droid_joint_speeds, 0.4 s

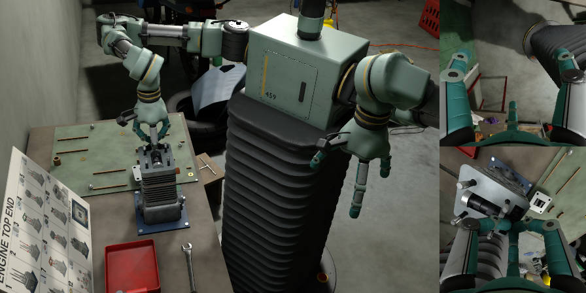R joints 94 57 -86 131 -122 112 -15, 379 -241 218, 2 3 -100, -60 -80 -4, 1, tips 0 -11 133, 5 5 131, -6 5 131. L joints 126 63 -91 123 -109 135 -76, 339 301 386, 0 0 -100, 0 -100 0, 142, tips 0 82 147, 71 -41 147, -71 -41 147. Torso joints 380. Base. Camera 993 471 971, -61 -47 -63, -63 77 3

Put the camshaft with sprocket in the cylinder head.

[0.00, 0.00, 0.00, 0.00, 0.00, 0.00, 0.00, 1.00, 0.000, -0.037, 0.038, 0.039, 0.026, 0.049, -0.037, 0.025, 0.050, 0.00, 0.00, 0.00, 0.00, 0.00, 0.00, 0.00, 0.00, 0.000, 0.000, 0.000, 0.000, 0.000, 0.000, 0.000, 0.000, 0.000, 0.000, 0.000, 0.000, 0.000]
